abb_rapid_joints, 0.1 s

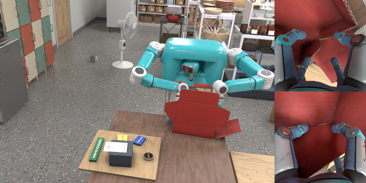R joints 72 31 -86 112 37 -94 142, 451 -102 41, 56 -15 -81, 58 -63 52, 66, tips 0 -41 123, 39 0 123, 0 39 123, -39 0 123. L joints 77 43 -74 101 -98 85 -107, 449 136 87, 1 0 -100, -100 0 -1, 73, tips 0 45 122, 45 0 123, 0 -41 122, -45 0 123. Torso joints 413. Base. Camera 1880 -166 940, -89 -11 -45, -14 99 4
T_ROB_R: MoveAbsJ [72.1,31.3,-85.8,112.3,37.3,-93.9,141.6], vmax, fine, tool0;
T_ROB_R: g_MoveTo 66.1;
T_ROB_R: Set_thumb [0.0,-40.7,122.9];
T_ROB_R: Set_index [39.1,0.0,123.0];
T_ROB_R: Set_middle [0.0,38.8,123.2];
T_ROB_R: Set_ring [-39.0,0.0,123.1];
T_ROB_L: MoveAbsJ [76.5,43.0,-74.0,100.6,-97.6,84.6,-107.3], vmax, fine, tool0;
T_ROB_L: g_MoveTo 72.6;
T_ROB_L: Set_thumb [0.0,44.8,122.3];
T_ROB_L: Set_index [45.4,0.0,122.8];
T_ROB_L: Set_middle [0.0,-41.2,122.3];
T_ROB_L: Set_ring [-45.3,0.0,122.7];
Set_torso [413.0];
Set_base [0.0,0.0,0.0];

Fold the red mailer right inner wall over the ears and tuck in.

T_ROB_R: MoveAbsJ [71.9,31.3,-85.4,112.3,37.7,-94.0,141.8], vmax, fine, tool0;
T_ROB_R: g_MoveTo 64.1;
T_ROB_R: Set_thumb [0.0,-41.7,122.9];
T_ROB_R: Set_index [35.1,0.0,123.0];
T_ROB_R: Set_middle [0.0,34.8,123.2];
T_ROB_R: Set_ring [-35.0,0.0,123.1];
T_ROB_L: MoveAbsJ [76.0,42.7,-74.4,100.2,-97.8,84.2,-107.7], vmax, fine, tool0;
T_ROB_L: g_MoveTo 77.4;
T_ROB_L: Set_thumb [0.0,44.9,123.3];
T_ROB_L: Set_index [45.1,0.0,122.9];
T_ROB_L: Set_middle [0.0,-44.6,122.7];
T_ROB_L: Set_ring [-45.0,0.0,122.7];
